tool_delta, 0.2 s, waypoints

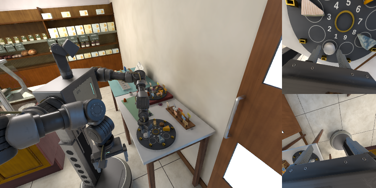R -172 525 331, 0 100 0, -94 0 -34, 110. L -36 762 704, 0 100 0, 68 0 -73, 52. Base. Camera 1667, -5 50 87, 100 9 0

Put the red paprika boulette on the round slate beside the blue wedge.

R500500500500500500500 L510474455500500500503 B500500500
